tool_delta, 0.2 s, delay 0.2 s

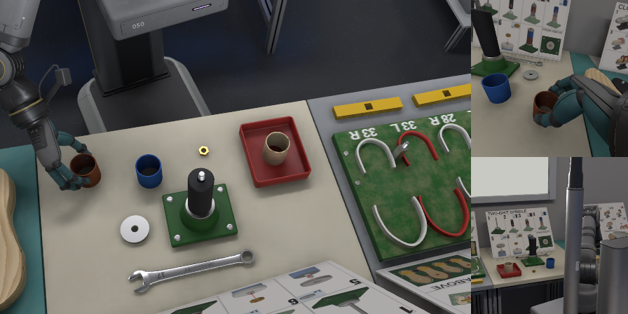R -204 786 392, 57 82 1, 2 0 -100, 39, tips 13 13 104, 18 65 105, 3 66 105. Camera 824, 8 88 47, 100 -9 0

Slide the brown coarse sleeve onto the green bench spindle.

R509500487500500500485t501513498i499491499m500493499
